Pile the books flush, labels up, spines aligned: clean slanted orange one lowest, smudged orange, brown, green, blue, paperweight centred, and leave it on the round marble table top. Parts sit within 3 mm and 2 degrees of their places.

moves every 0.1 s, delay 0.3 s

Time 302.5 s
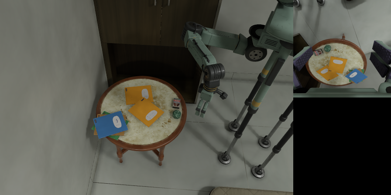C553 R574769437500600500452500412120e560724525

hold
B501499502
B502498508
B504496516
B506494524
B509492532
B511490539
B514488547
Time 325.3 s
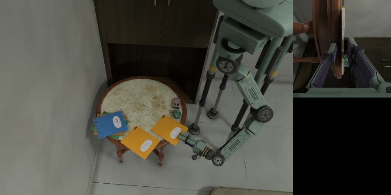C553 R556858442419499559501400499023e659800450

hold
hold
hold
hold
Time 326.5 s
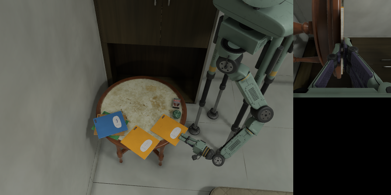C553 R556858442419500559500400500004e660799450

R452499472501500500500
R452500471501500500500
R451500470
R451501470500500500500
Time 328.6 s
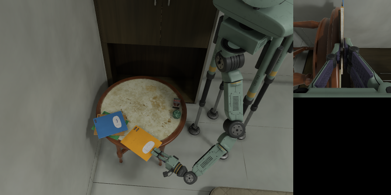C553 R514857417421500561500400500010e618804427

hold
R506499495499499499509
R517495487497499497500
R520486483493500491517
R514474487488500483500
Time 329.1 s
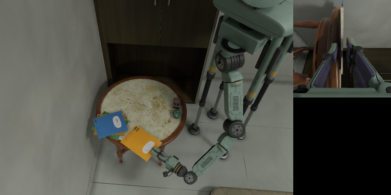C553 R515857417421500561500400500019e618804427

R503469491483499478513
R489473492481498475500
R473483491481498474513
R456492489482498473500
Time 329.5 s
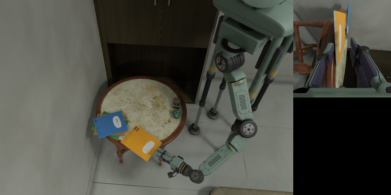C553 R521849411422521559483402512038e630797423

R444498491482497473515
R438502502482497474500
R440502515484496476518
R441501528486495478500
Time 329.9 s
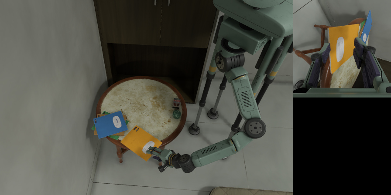C553 R508843407437563546448422535054e628769405

R447502537488494481517
R451502545489494483500e405462535
R457502548491494485518e428485536
R460502550492494487500e440500537
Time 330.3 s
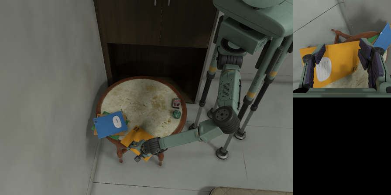C553 R484844414460587527425452546075e587741397

R460502554493494487514e444508541
R462502554493494488500e445513546
R463502553493495488518
R462504554493495488500
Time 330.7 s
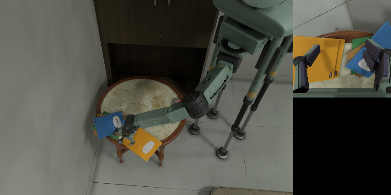C553 R466845434477596514414474544096e555732412

R465508549494495489508
R475518537496496492500
R485522522497498496500
R493516509
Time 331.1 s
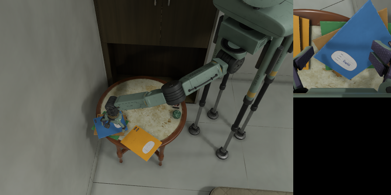C553 R450846456494600503408493539117e533738433

hold
R500500499
hold
hold
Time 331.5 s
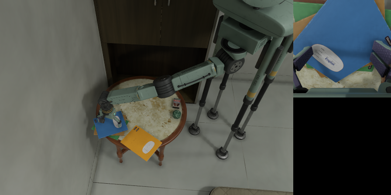C553 R444853464500600500407500536120e524750452

R500506499
R500511500
R504510506501501499500
R508504514500503500500
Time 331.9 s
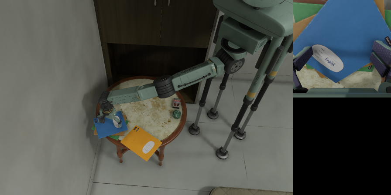C553 R445853464500600500407500537120e524749452

R517505525500505500500e504494488
R525504536500508499500e504491488
R530505540501509499500e503489490
R532505539500510500500e502486493
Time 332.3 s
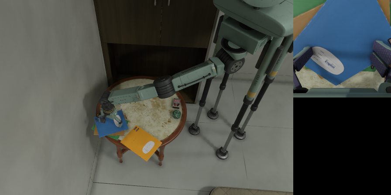C553 R446855467499600499408500539120e524750452

R537506537500511499500
R539507535501512499500
R540508532501512499500
R542509531501513499500
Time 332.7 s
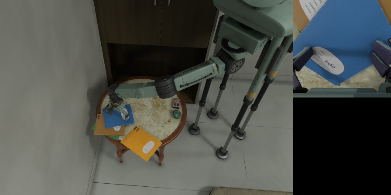C553 R458855482499600499414499550120e525745448

R543509530501513499500e502504495
R544510530501514498500e502506496
R543509529501513498500e500505500
R545509530500514498500
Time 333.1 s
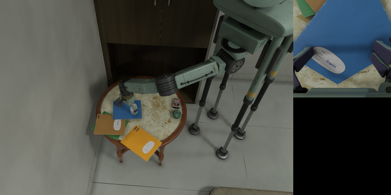C553 R473856495499600499424499565120e525739446

R542506529500513499500
R544505529500513498500
R544505529500513498500
R544505528500513498500
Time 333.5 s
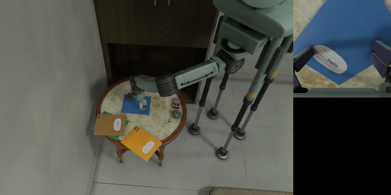C553 R489857506499600500436499577120e525739446

R546505530499514499500
R545505529499513499500
R539505525499511498500e492502521
R529504517500508498500e495503515
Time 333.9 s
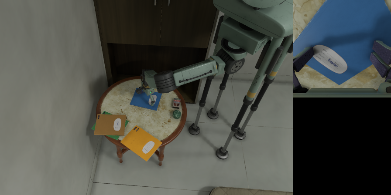C553 R505857518499600501451499587120e523738450

R518504510500505499500
hold
hold
hold
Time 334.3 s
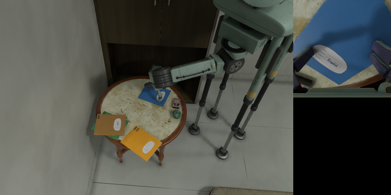C553 R518857527499600501463499593120e521738457

R501494499
R498483496
R484474486499498500500
R470472475499495500500
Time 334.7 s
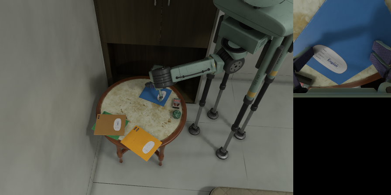C553 R519857527499600501464499593120e521738457

R457481464500492499500
R452494459500492499500
R448500456500491500500e511498478
R449500458500491500500e509501483
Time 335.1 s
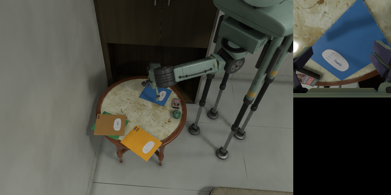C553 R511847520500600500460500592120e523731452

R448500456500491500500e508505485
R448500456500491500500
R448501456500491501500
R448500456500491501500
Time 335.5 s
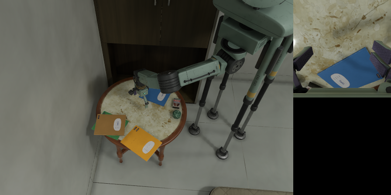C553 R490847503501600500449500586120e527730443

R450500457500492501500
R449500458499492501500
R448502457499491501500
R452505461500492501500
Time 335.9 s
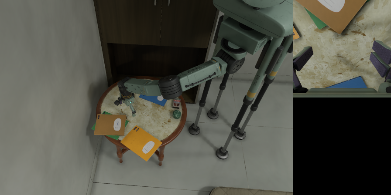C553 R469847485501600501438500579120e529735439

R462515468500493501500
R474523479499496501500
R487519490499498501500
hold
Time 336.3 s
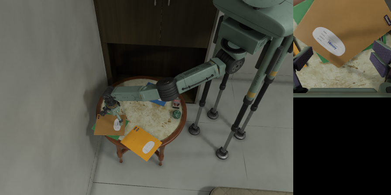C553 R449848468501600501430500571120e527744443

hold
hold
R500507501499500500500
R500512502
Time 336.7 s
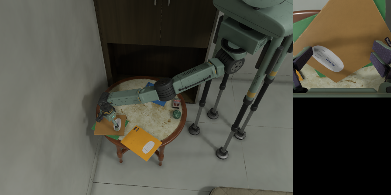C553 R445854464500600501428500569120e525753451

R503511507
R507505513
R515505527500501500500
R522505536500502499500
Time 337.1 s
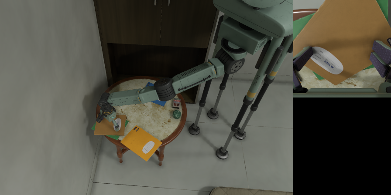C553 R445856464500600500428500569120e525755452

R528505540500503499500
R532505538500504499500
R537506534500506499500
R541506530501507499500
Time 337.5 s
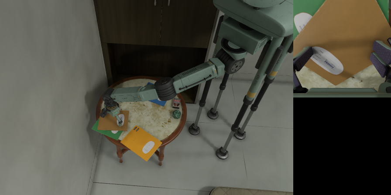C553 R450856475500600500429500570120e525751450

R545507522501509499500
R547507515501511499500
R550507505501513499500
R551508498501514498500e516497473
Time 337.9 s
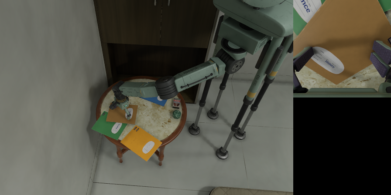C553 R464857488499600499435500576120e526745446

R550507490500515498500e519500470
R548507486500516498500e519497472
R548507480500516498500e521499472
R546506477500515498500e527503467
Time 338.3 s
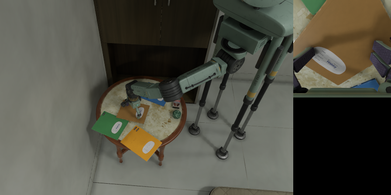C553 R483857489499600500449500586120e530739438

R545505473499514498500
R543505472499513498500e528501472
R542505470498511499500e533502470
R541505470498509499500e532502474
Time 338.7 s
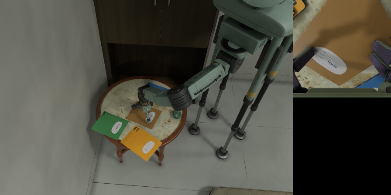C553 R501857482499600501469498595120e539738425

R542505468498506499500e538502472
R542505468498504499500e542505473
R542505468e543502475
R540505468498500499500e547507478
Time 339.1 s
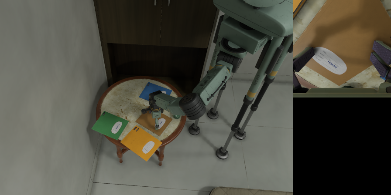C553 R517857470499600501482499598120e552737413

R535505473e543507482
R527505479498499499500e529502489
R517505488e512500496
hold
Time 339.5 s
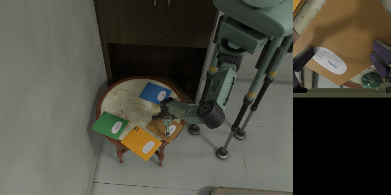C553 R532857458499600501484499599120e571738402

hold
hold
R510487492503498502490
R518472487509495505490
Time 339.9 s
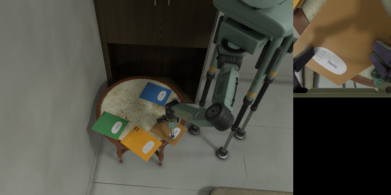C553 R537857455499600501483499599120e580738399

R521473486515493509472e580481488
R522484487518492511468e589495494
R521493487520491513500e592504502
R520494487520491513475
